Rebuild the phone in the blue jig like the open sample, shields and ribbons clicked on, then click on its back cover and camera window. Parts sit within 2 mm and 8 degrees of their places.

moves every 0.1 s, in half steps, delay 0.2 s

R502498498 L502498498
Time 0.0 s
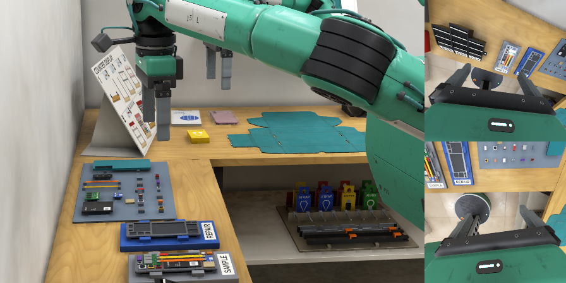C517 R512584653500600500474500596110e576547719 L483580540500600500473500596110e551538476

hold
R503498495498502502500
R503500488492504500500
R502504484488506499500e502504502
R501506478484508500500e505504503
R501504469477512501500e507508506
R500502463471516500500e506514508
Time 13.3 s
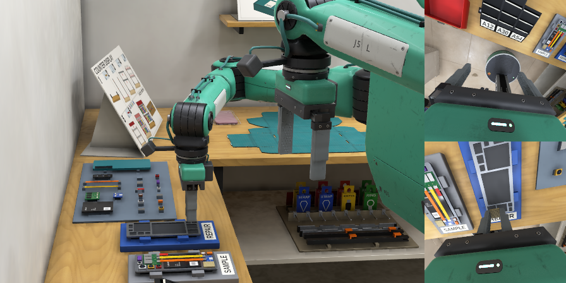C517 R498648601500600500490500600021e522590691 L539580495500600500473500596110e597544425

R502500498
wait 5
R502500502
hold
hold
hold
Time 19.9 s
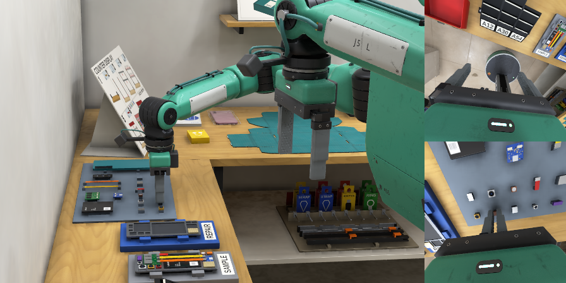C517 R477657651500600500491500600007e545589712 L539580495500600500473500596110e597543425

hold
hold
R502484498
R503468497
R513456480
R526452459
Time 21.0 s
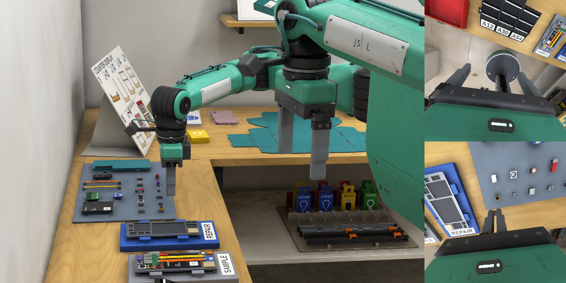C517 R487647633499600501491499600007e540587709 L539580495500600500473500596110e597543425

R547502418
R539512437e463504465
R526522457
R513520478
R506518493
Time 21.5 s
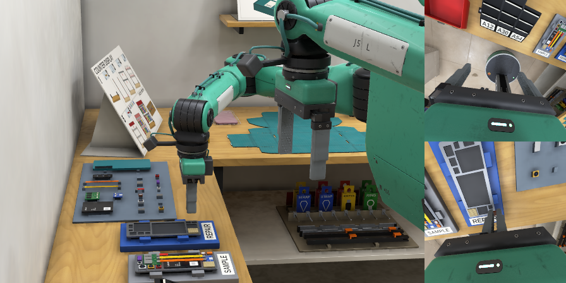C517 R498650613499600501491499600007e530589700 L539580495500600500473500596110e597543425

R502508500
hold
hold
hold
hold
R502502500
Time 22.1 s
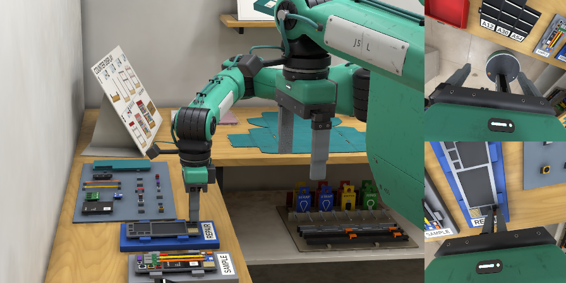C517 R498652613499600501491499600007e530590699 L539580495500600500473500596110e597543425

R502504500
R502506500
R500506500
hold
R502500500
hold
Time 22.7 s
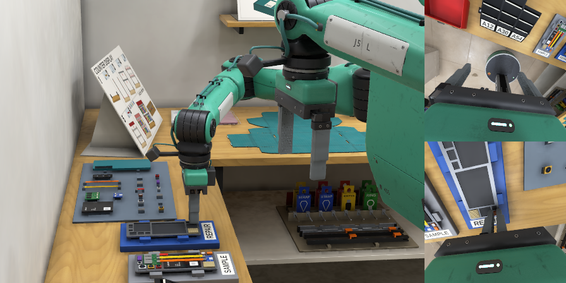C517 R498654613499600501491499600007e529590699 L539580495500600500473500596110e597543425

hold
R502500500500500500505
hold
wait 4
R502490502
R499474504
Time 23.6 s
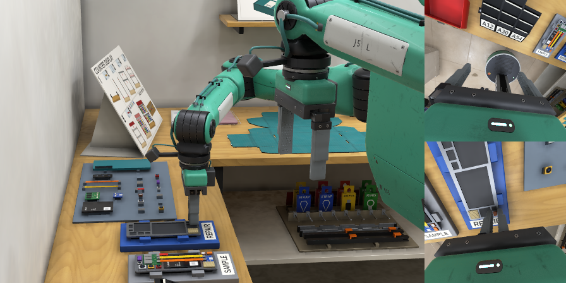C517 R498654613500600501491499600012e530590699 L539580495500600500473500596110e597543425

R485470523
R463476553
R446486576
R439494587
R437498588500500500512
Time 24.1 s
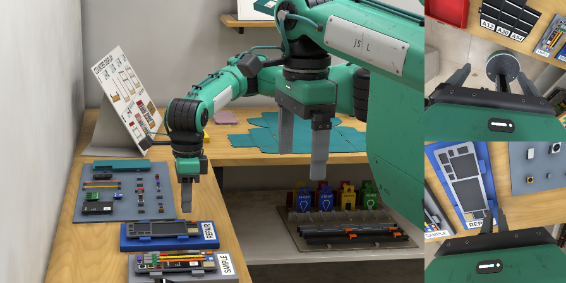C517 R491649623500600501491499600012e535588705 L539580495500600500473500596110e597543424

R437498590e524490520
R437498588
R437498588
R440500585
R446504576
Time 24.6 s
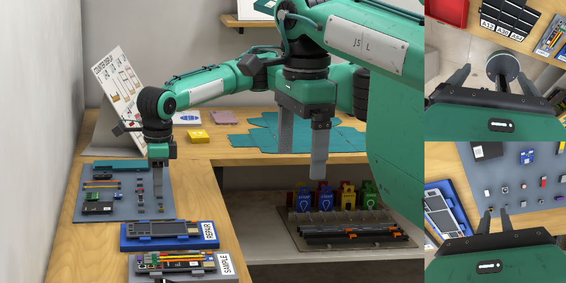C517 R473649648500600500491500600024e542587710 L539580495500600500473500596110e597543424

R461516557
R478532532
R491536512
R500526502
R502512498
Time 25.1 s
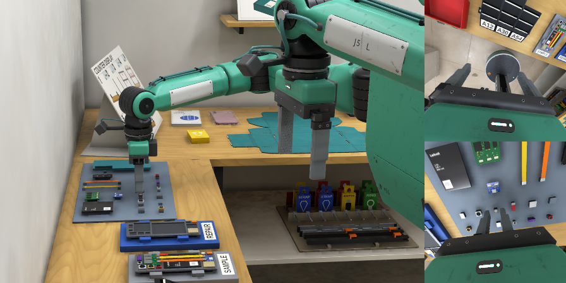C517 R464655661500600500491500600024e542589710 L539580495500600500473500596110e597543424

hold
hold
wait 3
R502498498500500500484
hold
hold
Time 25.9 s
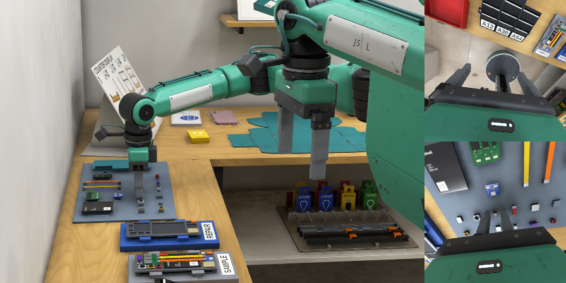C517 R464657661500600501491499600024e542589710 L539580495500600500473500596110e597543424

hold
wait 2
R502482498
R503464497
R515452479
R531452456e496482499
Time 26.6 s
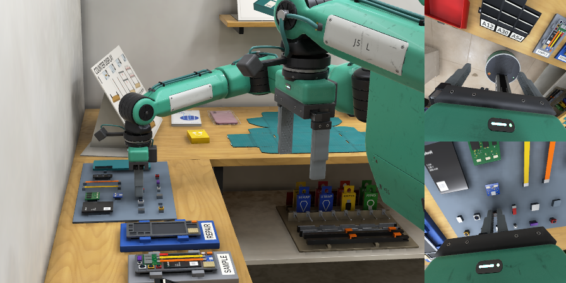C517 R464655661500600500491499600009e542589710 L539580495500600500473500596110e597543424

R544468432
R555488418
R559498409
R559498411
R559498411
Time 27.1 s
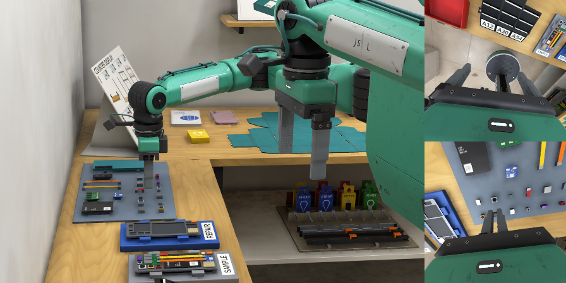C517 R474647645500600501491499600009e540587709 L539580495500600500473500596110e597543425

R559498409500500500500
R557498412e462498469
R553502420
R543510436
R531520456
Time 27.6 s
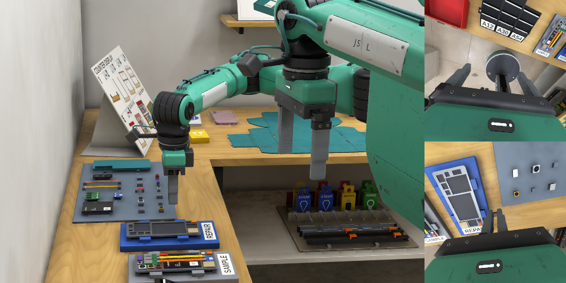C517 R489647621499600501491499600009e531587701 L539580495500600500473500596110e597544425

R517524477
R508518494
R502508500
R502502500
hold
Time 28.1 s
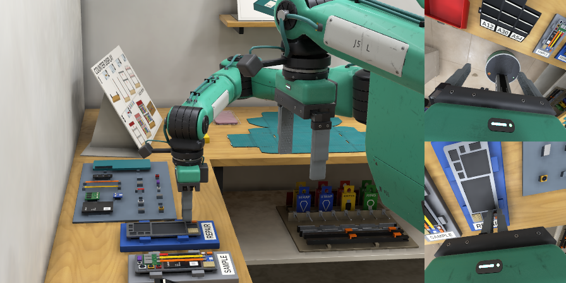C517 R494652612500600501491499600009e528590698 L539580495500600500473500596110e597544425

hold
hold
R502502500
R502504500
R502506502
R502506502
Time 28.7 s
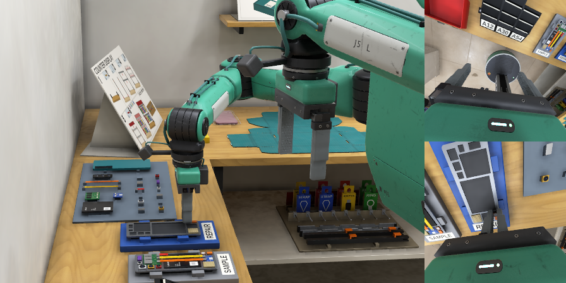C517 R494653612500600501491499600009e528590698 L539580495500600500473500596110e597544425

hold
hold
hold
R502498500500500502505
hold
R502498500500500500500
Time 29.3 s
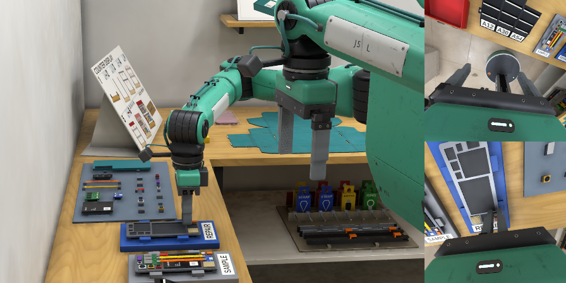C517 R494654613499600501491499600014e528590698 L539580495500600500473500596110e597544425

hold
R500490500
R500478502
R495472521
R490474555
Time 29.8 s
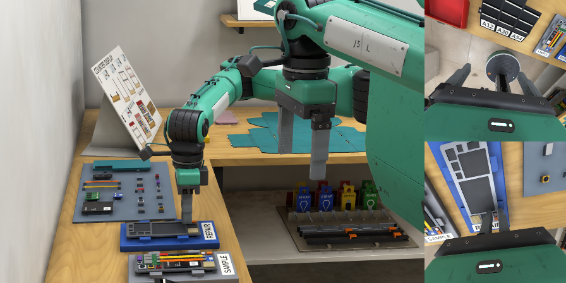C517 R494652613499600501491499600014e529590699 L539580495500600500473500596110e597544425

R482482582
R476492597e555486547
R475498601500500500510
R476498599
R478500600
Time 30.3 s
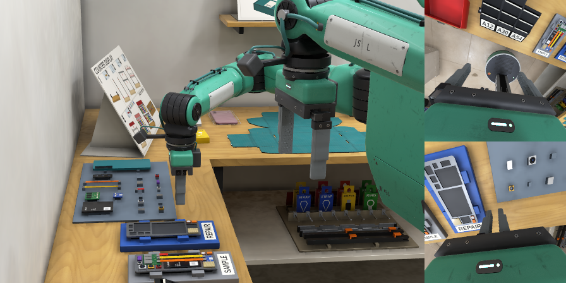C517 R489648634499600500491500600022e542587710 L539580495500600500473500596110e597543425

R478498600
R476498599
R476498599
R475498601
R476498599
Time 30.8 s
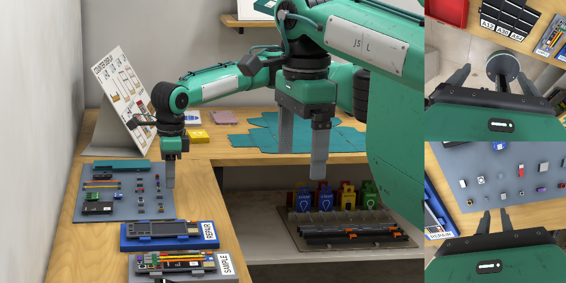C517 R482649662499600500491500600024e556586719 L539580495500600500473500596110e597544425

R476498599
R476498597
R477500591
R482506578
R488516555
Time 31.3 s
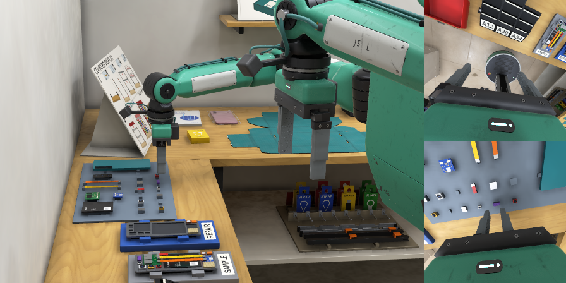C517 R475649689500600500491500600024e562586722 L539580495500600500473500596110e597543425

R493530529
R500534510
R502522500
R502510498500500500500
hold
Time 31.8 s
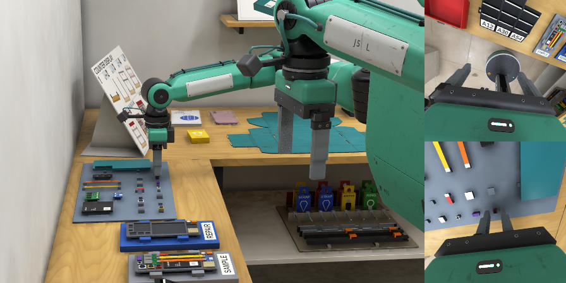C517 R473656697499600500491500600024e562587722 L539580495500600500473500596110e597544425

hold
hold
hold
hold
R500496500
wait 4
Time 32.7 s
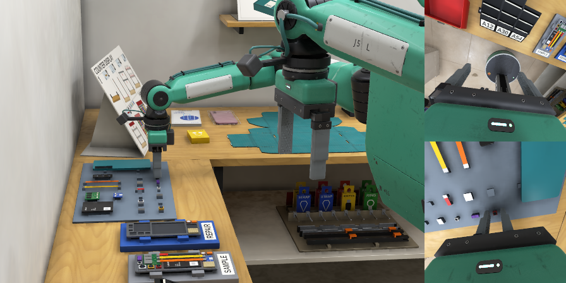C517 R473657697500600500491500600024e562587721 L539580495500600500473500596110e597544425

R502498498502500500484
hold
R502498498500500500500
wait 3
R502480500
R501462494e498492502
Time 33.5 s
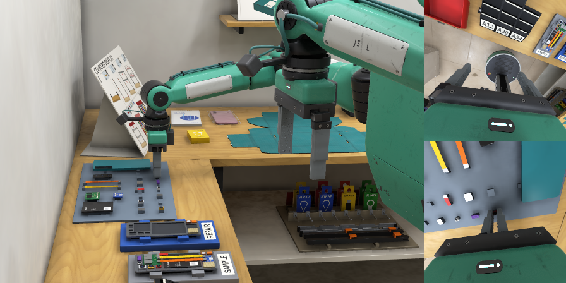C517 R473657697500600501491499600009e562587721 L539580495500600500473500596110e597543425

R501452467e491492496
R504454437e481496494
R504472411e470498489
R503488394
R503498386
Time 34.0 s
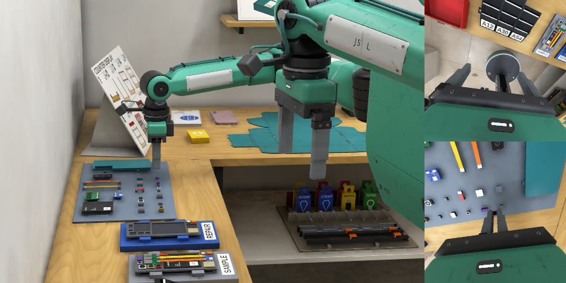C517 R473647688499600501491499600009e559585720 L539580495500600500473500596110e597543424

R503498386
R505498386
R505498386
R503498388e436502457
R503496388e435498453
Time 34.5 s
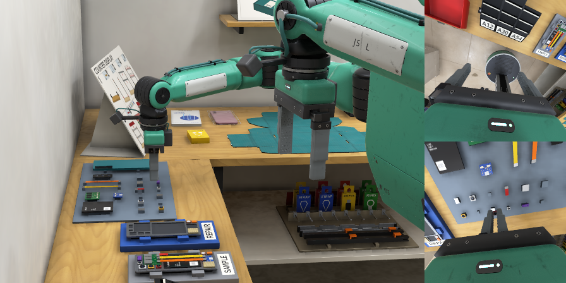C517 R473647658500600501491499600009e546587713 L539580495500600500473500596110e597543425

R503496386e432500446
R505498388
R505498388
R505498388500500502500
R504498390
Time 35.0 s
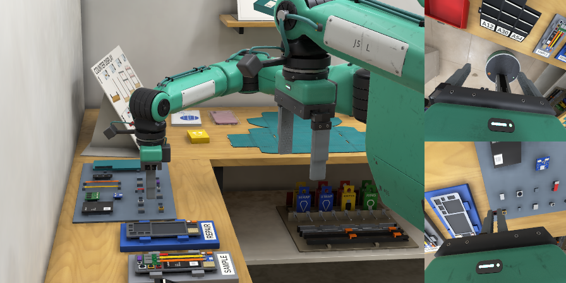C517 R473647627500600501491499600009e529588699 L539580495500600500473500596110e597543425

R503500396e444502428
R503510413
R501518439
R503522470
R502518492
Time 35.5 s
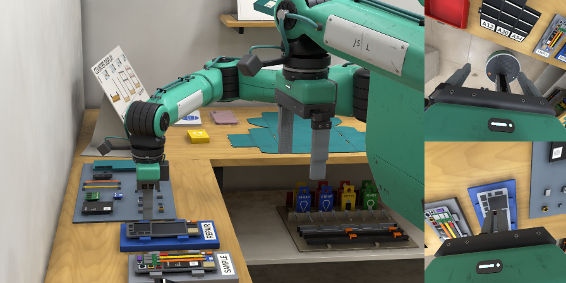C517 R474649600499600501491499600009e516589682 L539580495500600500473500596110e597543425

R502512502
hold
hold
hold
hold
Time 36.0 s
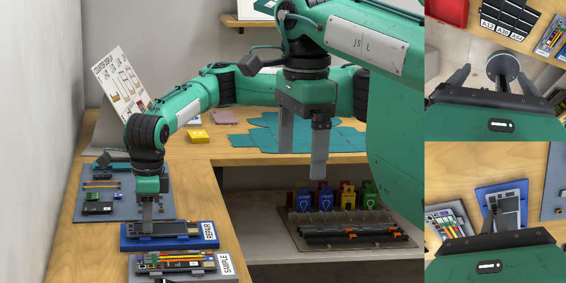C517 R474653598499600501491499600009e515591681 L539580495500600500473500596110e598543425

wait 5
R502502500
R502506500
R502506500
R502504500500500498500
R502504500
hold
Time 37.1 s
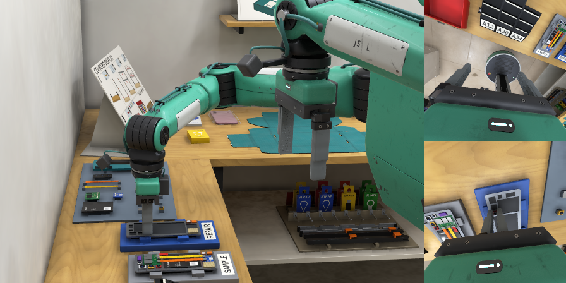C517 R474654598499600501491499600009e515591681 L539580495500600500473500596110e597543425

hold
R502500500500498500505
hold
hold
hold
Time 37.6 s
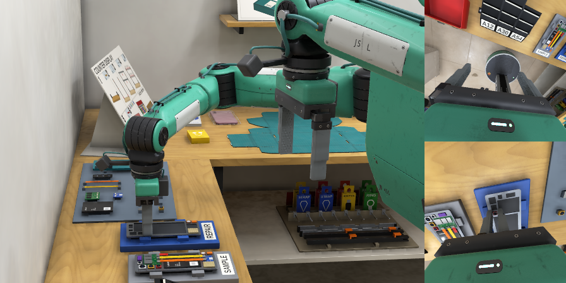C517 R474654598500600501490499600014e515592681 L539580495500600500473500596110e597543425

R503492503
R503478505
R503470523
R506474557
R509484586500502500512e543488563
R512492601e554486572
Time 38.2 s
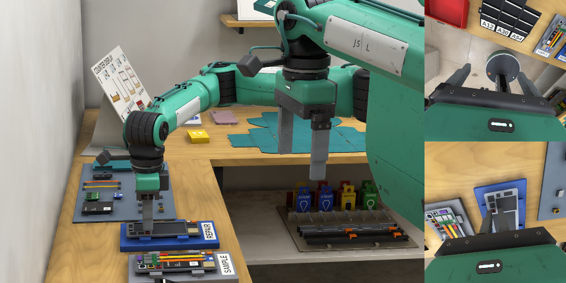C517 R474650602500600501490499599014e518590686 L539580495500600500473500596110e597543425

R512496603500500500500
R512498601
R511502597
R510508584
R507518561
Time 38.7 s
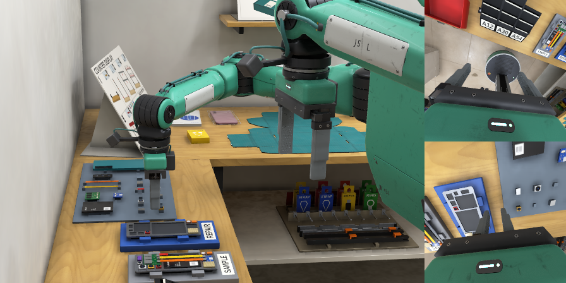C517 R477649629500600500490500600026e534588704 L539580495500600500473500596110e597543425

R505532532
R502534509
R500524500
R502512498
hold
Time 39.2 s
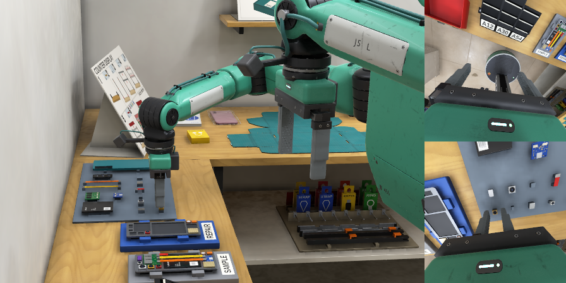C517 R478656640500600501490499600026e539590708 L539580495500600500473500596110e597543425

hold
hold
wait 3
R502498500500500500483
hold
hold
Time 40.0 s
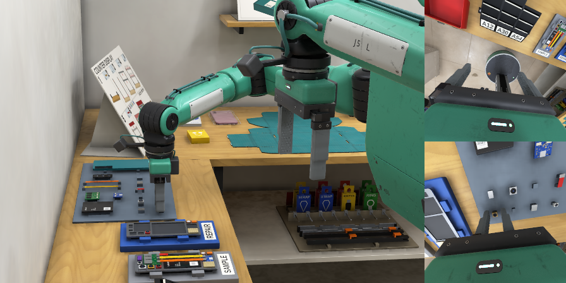C517 R478657640500600501491499600026e539590708 L539580495500600500473500596110e597543425

hold
hold
R502498498500500500497
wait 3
R502484500
R501468496
R497454479
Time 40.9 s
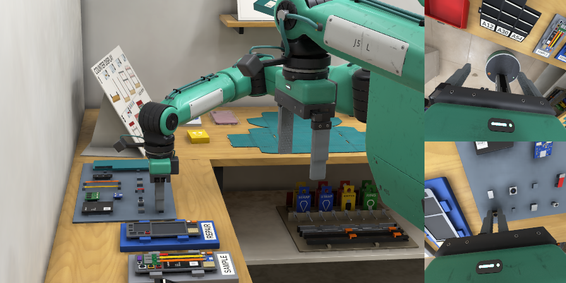C517 R478656640500600501490499600011e539590708 L539580495500600500473500596110e597543425

R492452455e467486474
R488466428e450490458
R484486408e436496440
R482496400e433504432
R482498400e435506426
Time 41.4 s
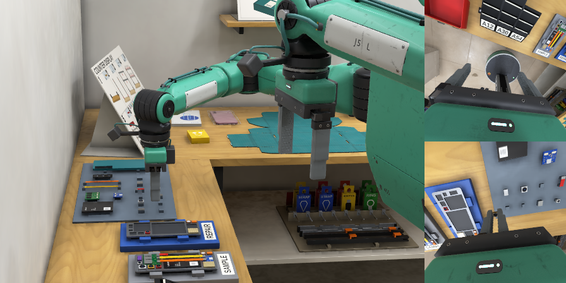C517 R475647625500600501490499600011e530587700 L539580495500600500473500596110e597543425

R485498402500500502500
R486502409
R489512430
R492522453
R497522477
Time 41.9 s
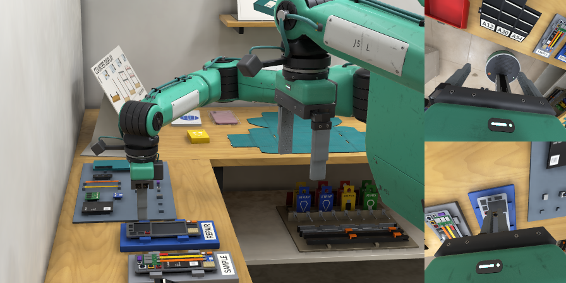C517 R470649601500600501490499600011e515589681 L539580495500600500473500596110e597543425

R501516494
R502508500
hold
hold
hold
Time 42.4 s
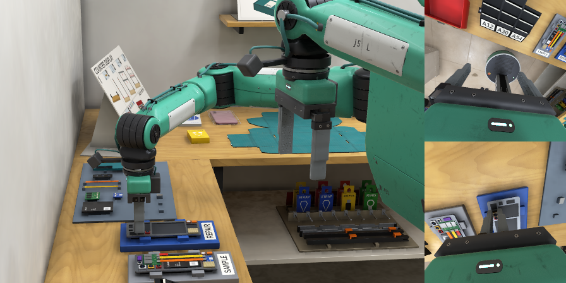C517 R469653597500600501490499600011e514591679 L539580495500600500473500596110e598543425

R502498502
hold
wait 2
R502502498
R502504498
R502506500
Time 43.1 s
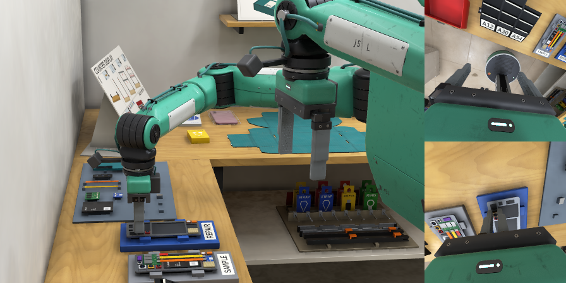C517 R469653598500600501490499600011e514591679 L539580495500600500473500596110e597543425

R504504501
R504502501
hold
hold
hold
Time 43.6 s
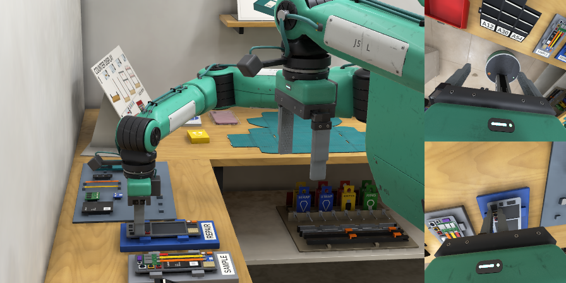C517 R469654597499600500491499600011e514592679 L539580495500600500473500596110e597543425

R502498500500500500505
hold
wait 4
R502496500
R502484502
R502472511
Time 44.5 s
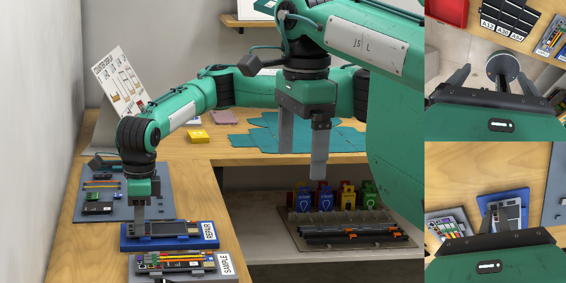C517 R470654598500600500491499600016e514592679 L539580495500600500473500596110e597543425

R499472539e513484523
R496478571e528482547
R493488593
R492496601500500500512
R491496603
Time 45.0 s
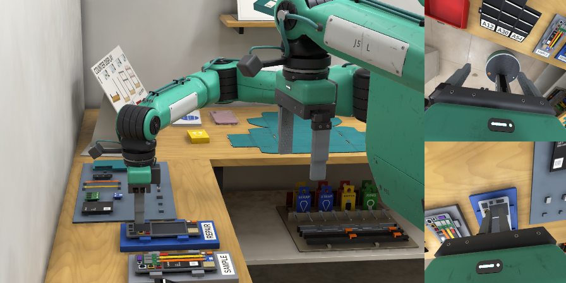C517 R469649608499600500491500600016e520588689 L539581495500600500473500596110e598544425

R491498603
R491500603e545492547
R492500601
R494504589
R496514573
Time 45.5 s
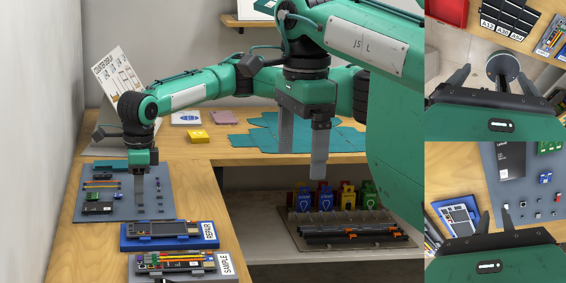C517 R466649636499600500490500600028e533587703 L539580495500600500473500596110e597543425

R497526542
R500536518
R501530504
R502516500500500500500
hold
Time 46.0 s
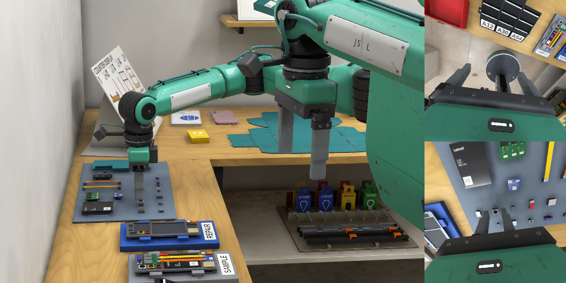C517 R465655650499600501490499600028e538589707 L539580495500600500473500596110e597543425

hold
hold
hold
R502498498
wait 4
R502496498
hold
hold
R502498498
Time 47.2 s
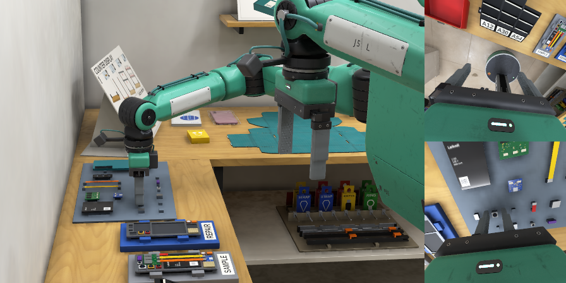C517 R465657650500600500490500600028e538590707 L539580495500600500473500596110e597543425

hold
R502498498500500500482
hold
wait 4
R502484500
R501468496
